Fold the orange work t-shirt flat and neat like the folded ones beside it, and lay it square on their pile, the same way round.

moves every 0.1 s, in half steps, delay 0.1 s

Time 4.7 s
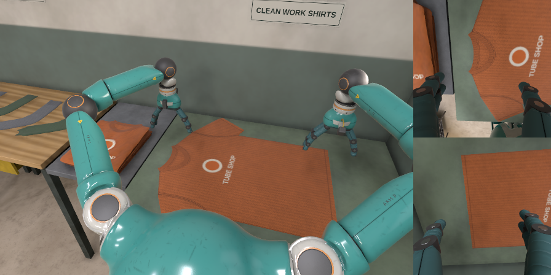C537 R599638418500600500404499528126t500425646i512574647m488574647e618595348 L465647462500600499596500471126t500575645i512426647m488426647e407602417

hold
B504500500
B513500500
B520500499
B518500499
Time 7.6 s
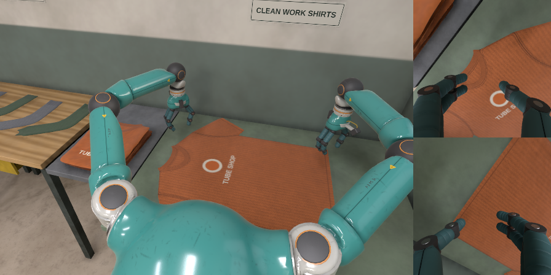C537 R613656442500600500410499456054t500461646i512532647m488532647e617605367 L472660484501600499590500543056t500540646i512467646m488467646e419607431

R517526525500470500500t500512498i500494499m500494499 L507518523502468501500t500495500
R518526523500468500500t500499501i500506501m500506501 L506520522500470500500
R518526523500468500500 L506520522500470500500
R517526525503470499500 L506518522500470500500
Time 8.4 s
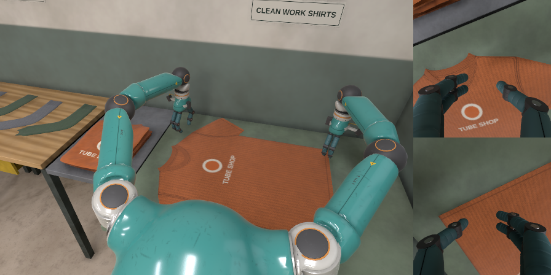C537 R621667453500600500440500420050t500466646i512533647m488533647e612613378 L475669495500600499560501580050t500534645i512467647m488467647e430611435

R515524522500472500500 L506518520500472500500
R515522520500474500500 L505516518500476500500
R514520519501478498500 L504514517500478500500
R511516516501480498500 L504512517500480500500
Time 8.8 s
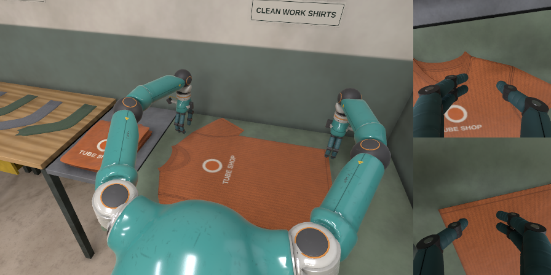C537 R624671457499600500457499410050t500466646i512533647m488533647e608618384 L476672499500600499544501590050t500534645i512467647m488467647e435614436

R511514516500482500500 L503510514502482501500
R510512513500486500500 L504510511502484501500
R507510509500488500500 L503508508501488498500
R504506506 L502504505501494498500
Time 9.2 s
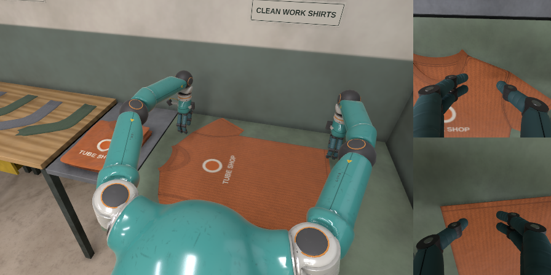C537 R626675460500600500469500405050t500466646i512533647m488533647e603622389 L476675502500600500531500595050t500534645i512467647m488467647e439617437

hold
hold
hold
R500512500 L500512500
R497524501 L502524501
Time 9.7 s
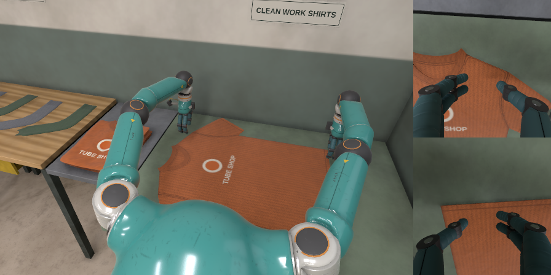C537 R626675461500600500472500404050t500466646i512533647m488533647e601623391 L477675502500600500528500596050t500534645i512467647m488467647e440617437

R497534503500498500500 L504536502499500502500
R496540505 L504540500
R494544504 L504542500
R494542504 L504540502
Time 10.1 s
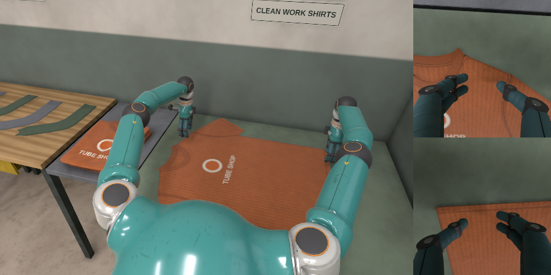C537 R626682461500600500473500404050t500466646i512533647m488533647e602626391 L477683502500600500528500596050t500534645i512467647m488467647e440620438

R497536503 L504536502
R497528503 L502528501
R499516502 L501514498
L500506500500498500500
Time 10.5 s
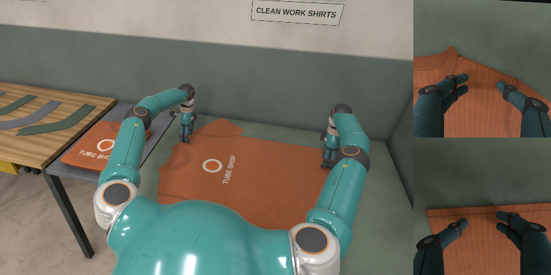C537 R625690462500600500472500404050t500466646i512533647m488533647e602630391 L478690503500600500528500596050t500534645i512467647m488467647e441624439

hold
L500500500
hold
R500502500 L500502500
R500504500 L500506500
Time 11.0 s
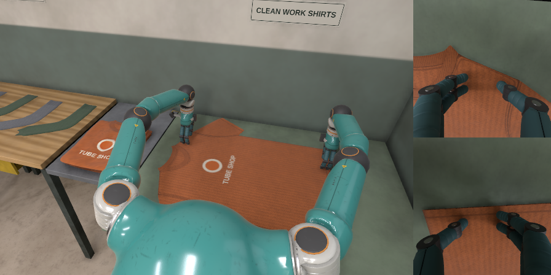C537 R625691462500600500473500404050t500466646i512533647m488533647e602630391 L478691503500600500527500596050t500534645i512467647m488467647e441625439

R500508500 L500508500
R500508500 L500506500
R500506500 L500506500
R500508500 L500508500
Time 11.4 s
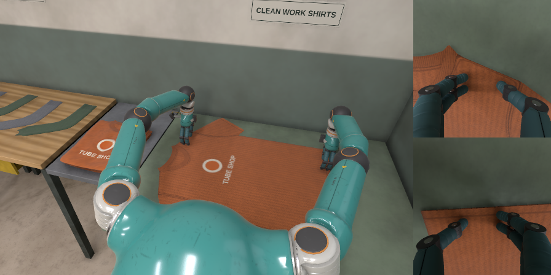C537 R625692462500600500472500404050t500466646i512533647m488533647e602631391 L478692503500600500527500596050t500534645i512467647m488467647e441625439

L500508500
L500508500
R500508500 Li500499500m500499500
L500508500
Lm500498500
Li500498500
Lm500498501
hold
Li500498501m500497501
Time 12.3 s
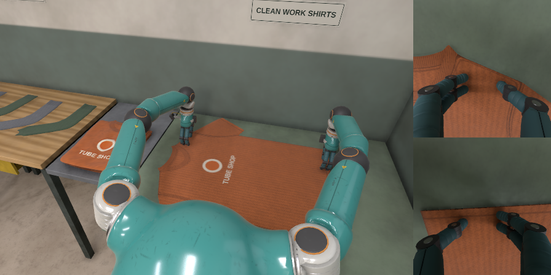C537 R625692462500600500472500404050t500466646i512533647m488533646e602631391 L478693502500600500527500596050t500534645i512468646m488468646e441626439

hold
Li500498501
Rt500505500i500495500m500495500 Lt500495500i500504501m500503501
Lm500504500
Rt500505500 L502508501497500501500t500495500i500505500m500504500
Rt500505500i500495500m500495500 L501508503t500495500i500505500m500505500
R502510501t500505500i500495500m500495500 Lt500495500i500505500
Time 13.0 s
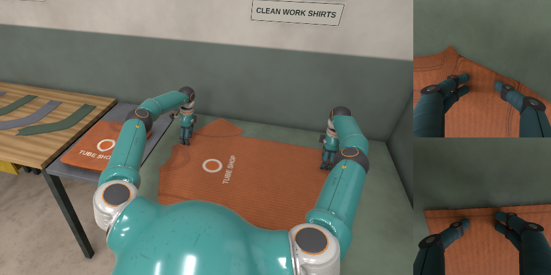C537 R625692462500600500472500404043t500470646i512529647m488529646e602631391 L478693502499600498527502596042t500530645i512471647m488471646e442626439

Rt500505500i500495500 Lt500495500i500505500m500504500
R500508500t500505500i500495500m500495500 Lt500495500i500505500m500504500
Rt500505500i500495500m500495500 Lt500495500i500505500m500504500
Rt500505500i500495500 L499508502t500495500i500505500m500504500
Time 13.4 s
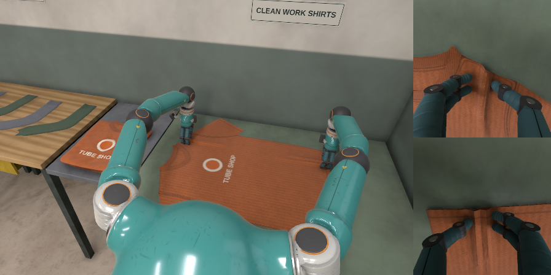C537 R624692462500600500472500404032t500475646i512524646m488524646e602631391 L478693502499600498527502596032t500524645i512476646m488475646e442626439

Rt500505500i500495500m500496500 Lt500495500i500505500m500504500
Rt500505500i500495500m500496500 Lt500496500i500505500m500504500
Rt500505500i500495500m500496500 Lt500496500i500505500
Rt500505500i500495500m500496500 Lt500496500i500504500m500504500
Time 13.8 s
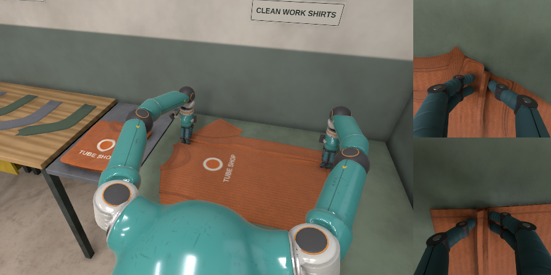C537 R624692462500600500472500404022t500481645i512519646m488520646e602631391 L478693502499600499527502596022t500519645i512481646m488479646e442626439

R502510501t500505500i500495500m500496500 Lt500496500i500504500
Rt500505500i500495500m500496500 Lt500496500i500504500m500503500
Rt500505500i500495500m500496500 Lt500496501i500504501m500503501
R501508498t500504500i500495500m500496500 L500510500t500496501i500504501m500503501
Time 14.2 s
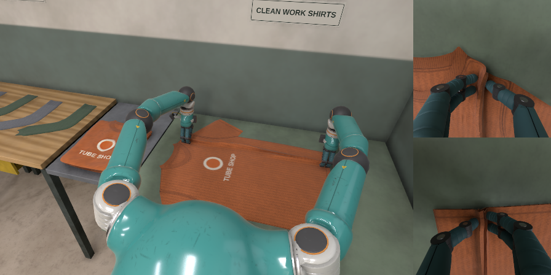C537 R624692462500600500472500404013t500486645i512515646m488516646e602631391 L478693502499600499527501596015t500515645i512484646m488482646e442626439

Rt500504500i500495500m500496500 Lt500496500i500504500m500503500
R502510501t500504500i500495500m500496500 L499510502t500495500i500505500m500504500
Rt500505500i500495500m500496500 L499508502t500495500i500505500m500504500
R502508501t500505500i500495500m500496501 Lt500495500i500505500m500504500
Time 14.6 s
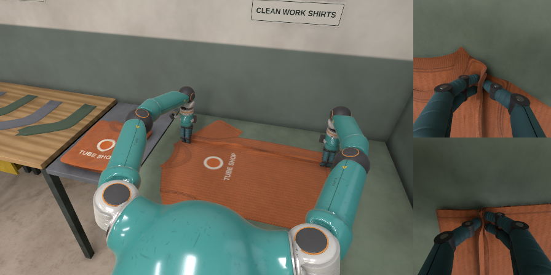C537 R624692462500600500472500404004t500490646i512510647m488512646e602631391 L478693502499600499527501596005t500509646i512489647m488486646e442626439

Rt500500499i500499500m500496501 Lt500495500i500505500m500504500
Rt500500499m500495500 Lt500499499i500506499m500505500
Rt500500499m500493499 Lt500499499i500502499m500505500
Rm500493499 Li500501499m500506500
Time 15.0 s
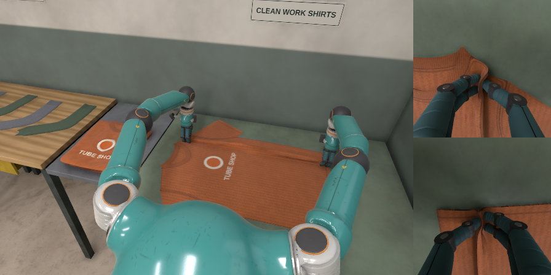C537 R624692462500600500472500404003t500489646i512510647m488508647e602631391 L478693502499600499527501596002t500509646i512490648m488488647e442626439

Rt500501500m500496500 Lm500506499
Rt500510496i500492497m500493497 Lt500497499i500503499m500503499
Rt500522488i500482492m500484491 Lt500484492i500513495m500511495
Rt500532479i500474486m500475485 Lt500473484i500522489m500520489
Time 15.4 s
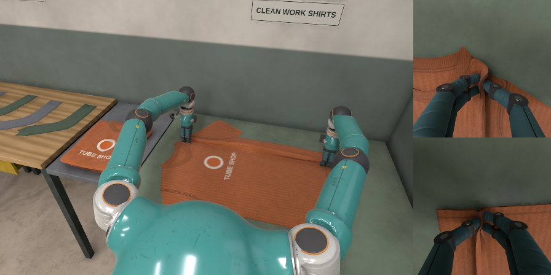C537 R624692462500600500473500404001t500489646i512508647m488506647e602631391 L478693502499600499527501596002t500509646i512490647m488491647e442626439

Rt500532479m500475485 Lt500467478i500527486m500526486
Rt500531480 Lm500525486
Li500526486
R503502499 L500502500
R503492499501500498500 L500494500503502499500
R503480499 L499480502m500524487
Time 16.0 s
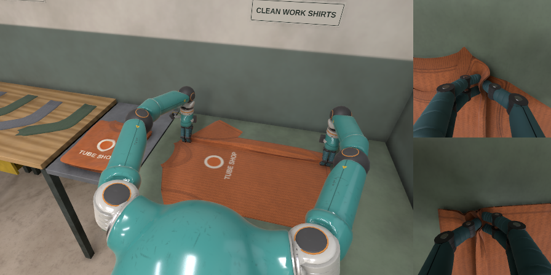C537 R625692462500600500473500404000t500491645i512506646m488506646e602631391 L478693502499600499528501596000t500508645i512491647m488492646e442626439

R502468496503502499500 L499468502504500500500t500470479
R500460496504502500500 L498462499505500498500
R502456496505500498500 L498456499508500497500
R500450500508500497500 L497448501510500498500
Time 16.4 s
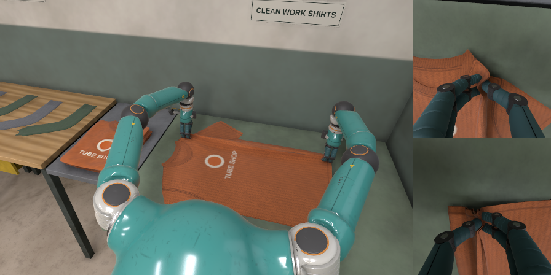C537 R625686461501600502472502404000t500491645i512506646m488506646e606626388 L478687503500600502528498596000t500506645i512491646m488493646e439622438

R500448500512500497500 L497448501512500497500
R499446497514500497500 L497448501513500495500
R498446499515500496500 L496446500515500496500
R497448501515500496500 L495448502515500496500
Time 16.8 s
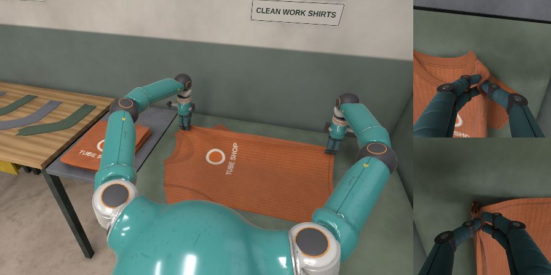C537 R625673461504599512472512405000t500491645i512506646m488506646e611619381 L477674503503599512528487595000t500506645i512491646m488493646e432615436

R497448501515500496500 L496448505515500496500
R497448501515500496500 L496446505515500496500
R497448501515500496500 L497448503515500496500
R495448502515500496500 L494448504515500496500
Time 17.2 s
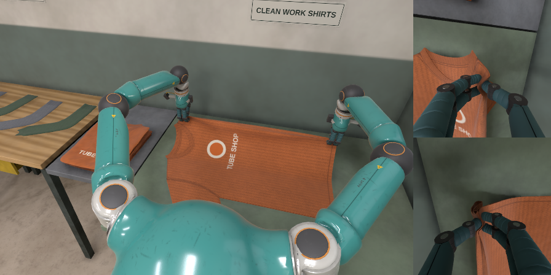C537 R624661462507597523473524407000t500491645i512506646m488506646e615613375 L477662504507597524528475593000t500506645i512491646m488493646e426609433

R494448504515500496500 L493448506515500496500
R494448504515500496500 L495448507513500495500
R494450504514500497500 L495450507513500495500
R496454505512500497500 L493454506512500497500e485478485
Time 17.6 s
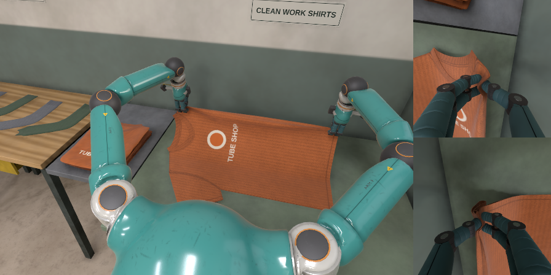C537 R623651463510594533474535410000t500491645i512506646m488506646e617608370 L476652505510594533527465590000t500506645i512491646m488493646e421604430

R494460504511500496500 L496458505512500497500
R496468505510500498500 L496466505511498496500
R496474505510500498500 L496474505508498497500
R497482503 L497482503504500500500
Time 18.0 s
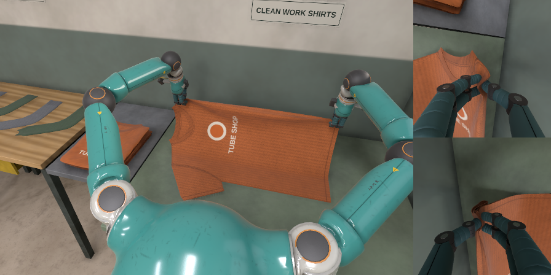C537 R622641464512590542475544413000t500491645i512506646m488505646e618606367 L475642507512590542525456586000t500506645i512491646m488493646e418601427

hold
hold
hold
hold
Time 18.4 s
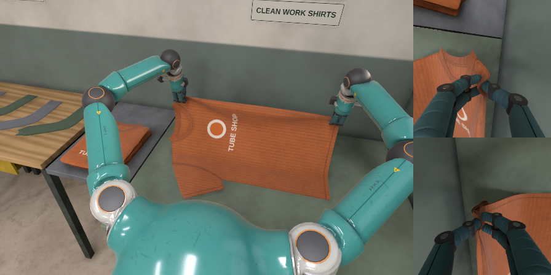C537 R621640464513589543475545414000t500491645i512506646m488505646e618605366 L474640507512589543525455586000t500506645i512491646m488493646e417600427

hold
R499490502503500499500e498490495 L499490502503500499500
R499480502505500498500 L498480504505500498500
R499474502507502499500 L497472503508500497500
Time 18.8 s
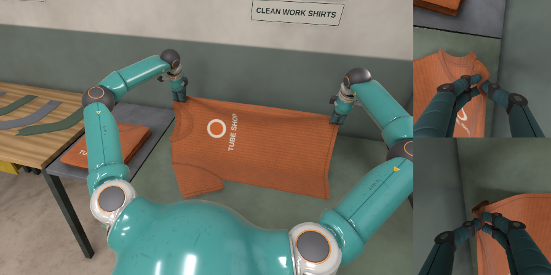C537 R621639465513589544475546415000t500491645i512506646m488505646e618604366 L474640507512589544525454585000t500506645i512491646m488493646e417600427

R498470504510500498500 L497470503510500498500
R498464505511500496500 L496466505510500498500
R498460505511500496500 L496460505511500496500
R498456505512500497500 L496454505513500495500
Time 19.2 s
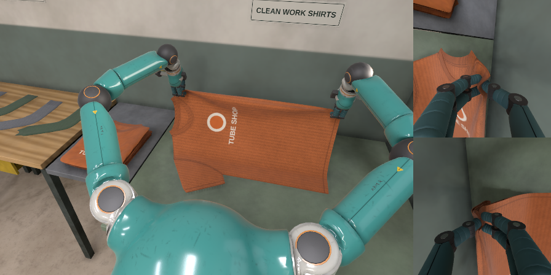C537 R621631466515585550476553418000t500491645i512506646m488505646e618602365 L474632508515585550524447582000t500506645i512491646m488493646e416598425

R498450505514500497500 L497450507513500495500
R497446507514500497500 L497446507515500496500
R499446508515500496500 L497446507515498496500
R499444508516500494500 L494446508515498496500
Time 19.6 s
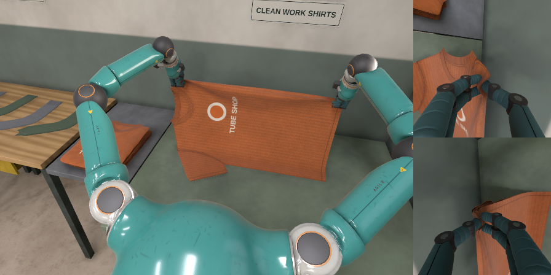C537 R620620467517579559478561424000t500491645i512506646m488505646e617600363 L473621510517579559522438575000t500507645i512492646m488493646e414596423

R497446507515500496500m500476486 L494444508515500496500
R496444509515500496500 L497444507515500496500
R499446508515502496500 L497446507515500496500e499484488
R500446509515502496500e491482496 L496444509515500496500
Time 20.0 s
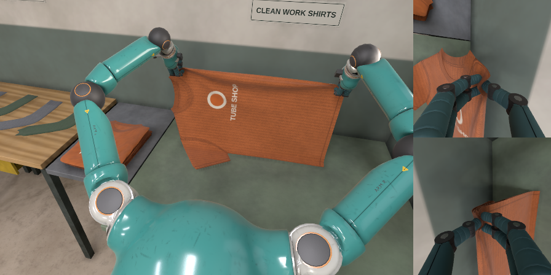C537 R619607469519571568480570432000t500491645i512506646m488505646e616597362 L472608512520571568520430568000t500507645i512492646m488493646e413594422

R499444508515500496500 L496444509515500496500
R499442508515500496500 L498444510515500496500
R500446511515500496500 L499446508515500496500
R500446511515500496500 L499446508516500494500
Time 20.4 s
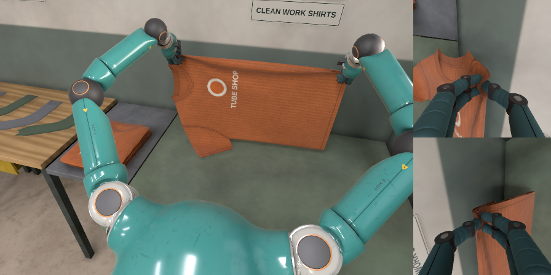C537 R619595471522562575482578440000t500491645i512506646m488505646e614594362 L472596514522562575517422560000t500507645i512492646m488493646e414591420

R499446508515500496500 L498446510516500494500
R499446508516500494500 L498446510515498496500
R500444511516500494500 L500444509517498496500
R500444511515500496500 L500444511515500496500e510498502
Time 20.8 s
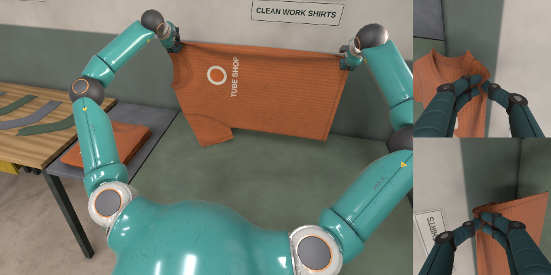C537 R619582474524553582486585449000t500491645i512506646m488505646e612592363 L472583517524552582514415550000t500507645i512492646m488493646e415589419

R500446511515500496500 L497446512515500496500
R500448509515500496500 L498450510515500496500
R500450509515500496500 L499448508515500496500
R501454507514502497500 L499454508512500497500
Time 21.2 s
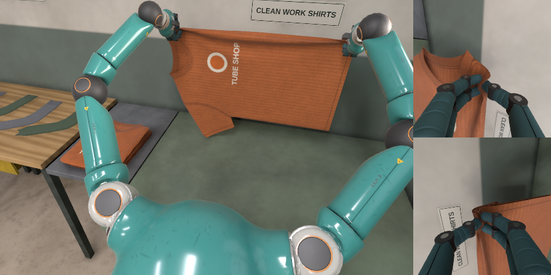C537 R619572476525544586488590458000t500491645i512506646m488505646e609589364 L472573519525543586512410542000t500507645i512492646m488493645e417588419

R502458510512502497500 L499458508512500497500
R500464509511500496500 L500464509511500496500
R501470507510500498500 L499470506510500498500
R502474505507500499500 L500474504508500497500
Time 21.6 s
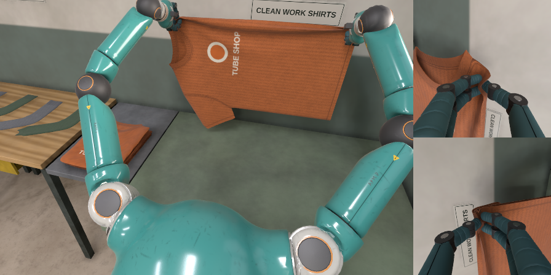C537 R619561478526534590490594467000t500491645i512506646m488505646e607587366 L472562521527534590509406533000t500507645i512492646m488493645e420586419

R501478503505500498500 L500478504505498498500
R499486502 L498486504504498500500
hold
hold
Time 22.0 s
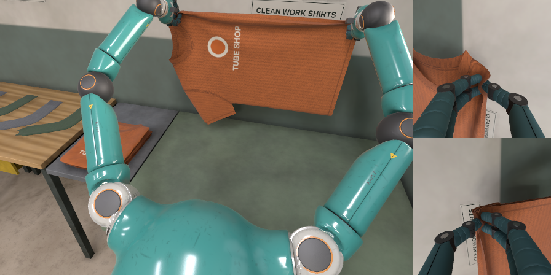C537 R619558479527531591491595470000t500491645i512506646m488505646e605586367 L472558522526531592509405529000t500507645i512492646m488493645e422585419

hold
hold
hold
hold
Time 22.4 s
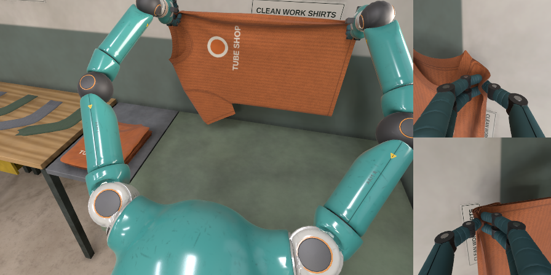C537 R619558479527531591491595470000t500491645i512506646m488505646e605586367 L472558522526530592509405529000t500507645i512492646m488493645e421585419

hold
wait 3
R501500498 L500502500
R500506496 L500508496498500499500
R499514493 L497514492
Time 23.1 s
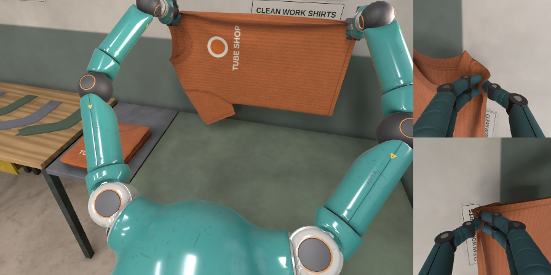C537 R619558479527531591491595470000t500491645i512506646m488505646e605586367 L472559522526530592508405529000t500507645i512492646m488493645e421585419

R498520490497500501500 L496518489497502501500
R497524488496500500500 L496524489496502500500
R497526486495500502500e516502479 L497526488496500500500
R496530485495500502500 L496528485495500502500
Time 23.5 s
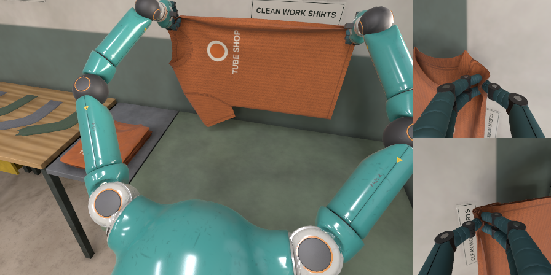C537 R619562477527533591491595469000t500491645i512506646m488505646e608588364 L471563520527533591509405531000t500507645i512492646m488493645e417587419

R495530481495500502500 L495532482495500502500e475518502
R496534479495500502500 L494534480493500501500
R494534478495500502500 L493534477493500501500
R492536473493500501500 L492534473493500501500
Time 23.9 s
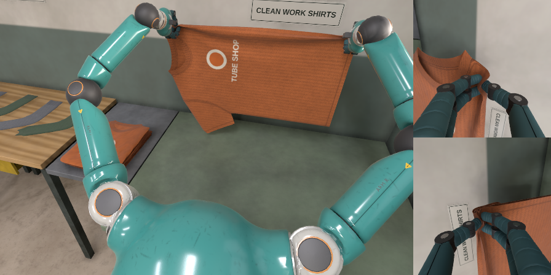C537 R618569473526536589490593465000t500491645i512506646m488505646e613589359 L470570516526537589510407536000t500507645i512492646m488493645e412590419

R492536468490500502500 L489536469492500503500
R490536467490500502500e521520483 L490536467490500502500
R489536465492500503500 L489536465490500502500
R491536466491500505500 L489536465490500502500
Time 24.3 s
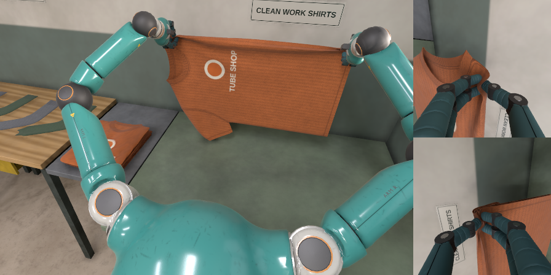C537 R615577466526542587489591460000t500491645i512506646m488505646e617593355 L468578509525543587512410541000t500507645i512492646m488493645e405593417

R490534463490500502500 L490534463490500502500
R488534462490500502500 L490534463490502502500
R489534460490500502500 L488534462490500502500
R491534461490500502500 L488534462490500502500
